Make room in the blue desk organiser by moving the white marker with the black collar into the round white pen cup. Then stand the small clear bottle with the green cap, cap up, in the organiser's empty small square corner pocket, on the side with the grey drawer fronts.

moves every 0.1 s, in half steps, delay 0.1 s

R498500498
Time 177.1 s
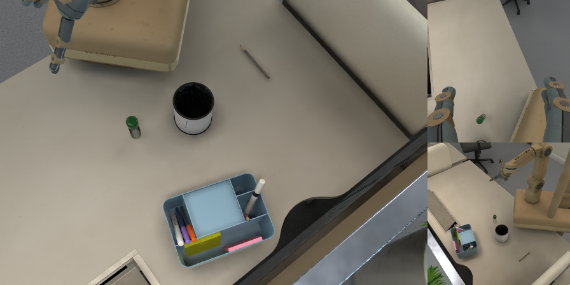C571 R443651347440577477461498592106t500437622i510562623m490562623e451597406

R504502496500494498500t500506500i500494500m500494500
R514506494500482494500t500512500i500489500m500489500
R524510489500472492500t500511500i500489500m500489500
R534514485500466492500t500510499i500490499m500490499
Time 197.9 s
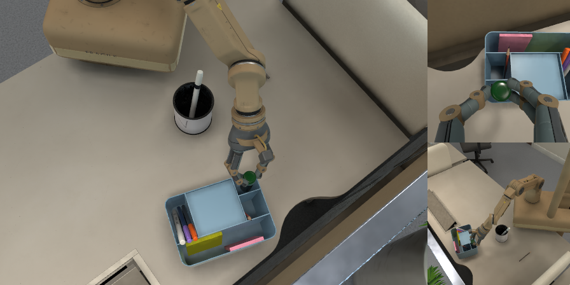C571 R532706304513582444406492467018t500485622i510517623m490517623e490633368

R498540500
R496526500
R498512500
R498504500
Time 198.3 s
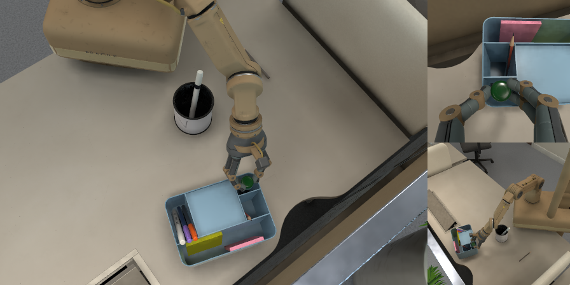C571 R532712304513582444406492467018t500485622i510517623m490517623e491637367

hold
hold
hold
hold
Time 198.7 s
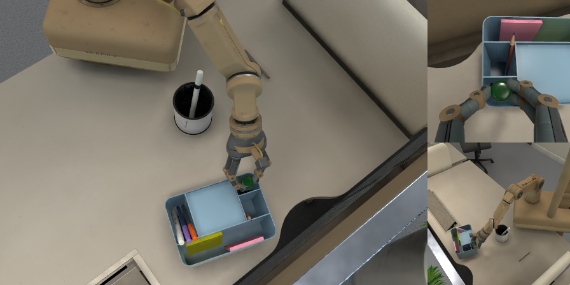C571 R532712304513582444406492467018t500485622i510517623m490518623e491637367

R498498502
hold
hold
hold
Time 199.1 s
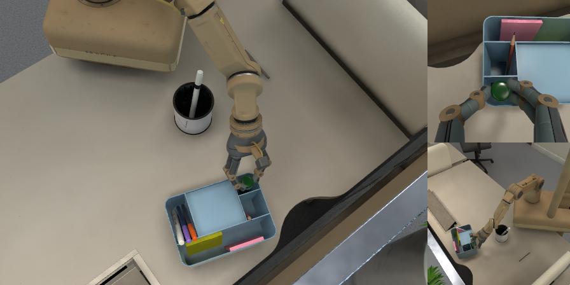C571 R532712304513582444406492467018t500485622i510517623m490517623e491637367

Rt500505499i500496499m500495499
Rt500499500i500499500m500499500
Ri500501500m500501500
Rt500499500i500502500m500502500
Rt500498500i500502500m500502500
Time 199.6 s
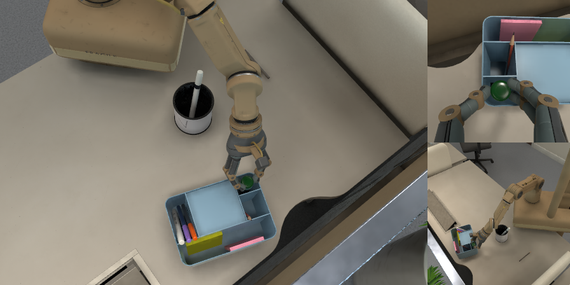C571 R532712304513582444406492467021t500483622i510518623m490519623e491637367

hold
Ri500501500
Rt500498500m500501500
R498496500m500502500
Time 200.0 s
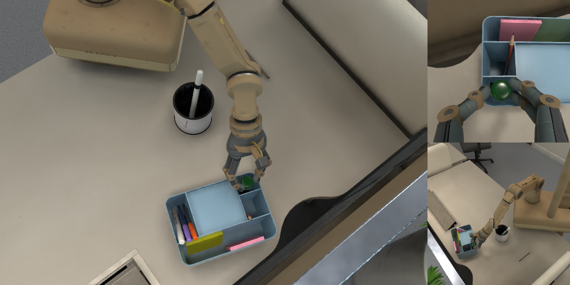C571 R532712304513582444406492467022t500483622i510519623m490520623e491637367

R498492500t500498500
R498490500t500498500
Rm500499500
hold
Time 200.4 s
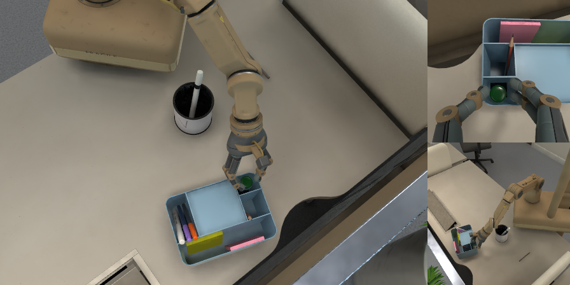C571 R532711304513582444406492467026t500480622i510520623m490521623e491636367

hold
R496496500t500499500
R496482500t500493500i500506500m500506500
R496464506t500488500i500512500m500512500
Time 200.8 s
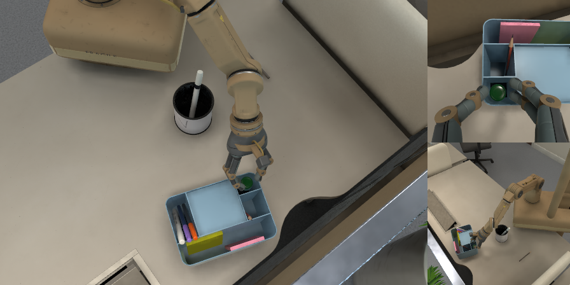C571 R532710304513582444406492466026t500480622i510520623m490520623e491635367

R493450524t500483500i500517500m500516500
R487444542t500483501i500517500m500517500
R485446550t500488500
R485454550
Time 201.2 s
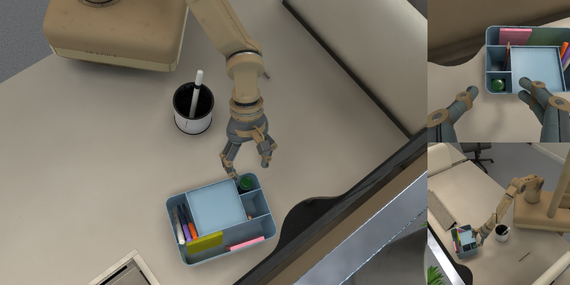C571 R530699311513582444406492466061t500462623i510537624m490537624e488622373

R487468540
R491480526
R494490512
R496496504
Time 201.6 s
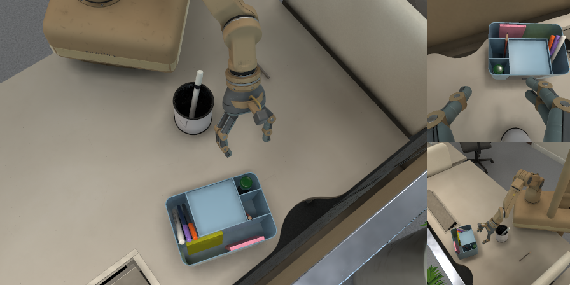C571 R528692319513582444406492466069t500458622i510541624m490541623e485616378

hold
hold
hold
hold
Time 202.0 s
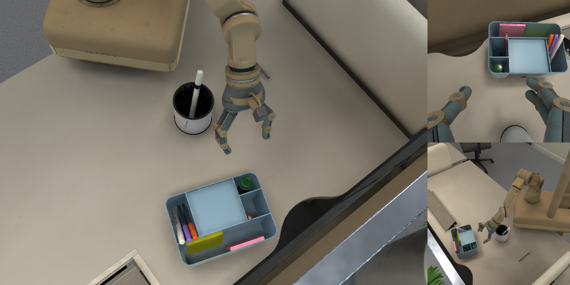C571 R528692319513582444406492467069t500458622i510541624m490541623e485616378

hold
hold
hold
hold
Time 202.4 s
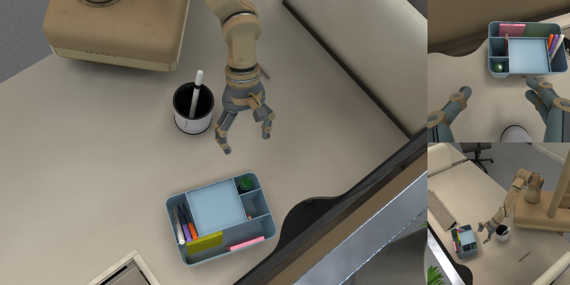C571 R528692319513582444406492467069t500458622i510541624m490541623e485616378

hold
hold
hold
hold
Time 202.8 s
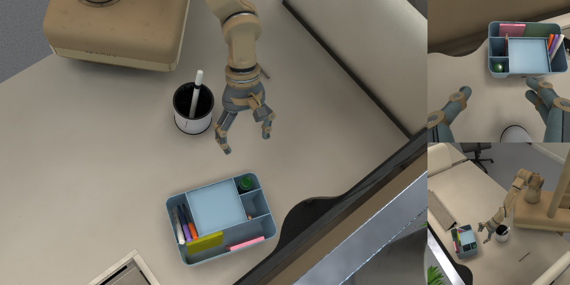C571 R528692319513582444406492467069t500458622i510541624m490541623e485616378

done
